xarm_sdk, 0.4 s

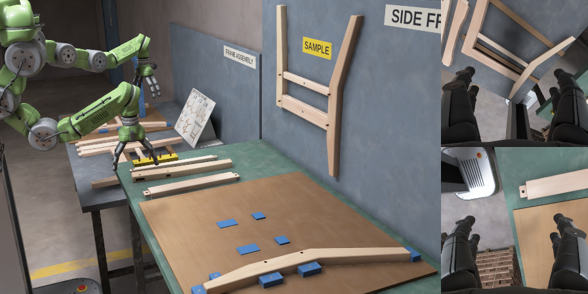R 385 -247 987, 2 1 -100, 99 -14 2, 126, tips 18 -74 147, 18 74 147, -18 74 147, -18 -74 147. L 608 524 1042, 0 0 -100, 52 -86 0, 126, tips 18 74 147, 18 -74 147, -18 -74 147, -18 74 147. Base. Camera 110 -1851 1646, 33 87 -36, 93 -36 -3
right.set_servo_cartesian([385.4, -247.2, 987.2, 179.0, -1.0, 81.8])
right.set_gripper_position(850)
right.move_thumb(18.4, -73.8, 146.7)
right.move_index(18.4, 73.6, 146.7)
right.move_middle(-18.4, 73.6, 146.7)
right.move_ring(-18.4, -73.6, 146.7)
left.set_servo_cartesian([607.7, 523.6, 1041.6, 179.9, 0.1, 31.1])
left.set_gripper_position(850)
left.move_thumb(18.4, 74.0, 146.6)
left.move_index(18.4, -74.1, 146.5)
left.move_middle(-18.4, -74.1, 146.5)
left.move_ring(-18.4, 74.1, 146.5)
base.move(0.0, 0.0, 0.0)

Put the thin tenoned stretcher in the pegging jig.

right.set_servo_cartesian([384.0, -245.5, 987.9, 178.9, -0.9, 81.9])
left.set_servo_cartesian([606.3, 525.2, 1041.6, 179.8, 0.1, 31.1])
base.move(13.5, -17.5, 2.1)
